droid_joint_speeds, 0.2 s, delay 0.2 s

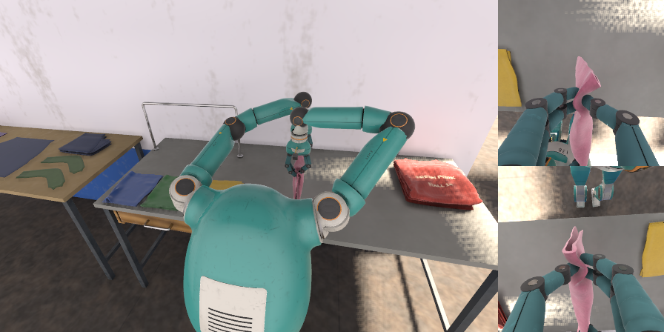R joints 149 69 -91 124 128 -84 -8, 340 -110 1075, 0 1 -100, 0 100 1, 0, tips 0 -11 144, 12 7 146, -12 7 146. L joints 133 19 -71 55 -75 103 -22, 505 -107 1074, 0 0 -100, 0 -100 0, 1, tips 0 9 143, 12 -9 146, -12 -10 146. Torso joints 414. Base. Camera -526 -172 1683, 80 24 -55, 25 -97 -6

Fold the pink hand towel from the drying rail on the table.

[-0.05, -0.42, -0.21, 0.07, -0.24, 0.22, 0.31, 1.00, 0.000, 0.000, 0.000, 0.000, 0.000, 0.000, 0.000, 0.000, 0.000, -0.34, 0.34, 0.01, 0.61, -0.08, -0.34, 0.21, 1.00, 0.000, 0.000, 0.000, 0.000, 0.000, 0.000, 0.000, 0.000, 0.000, 0.000, 0.000, 0.000, 0.00]
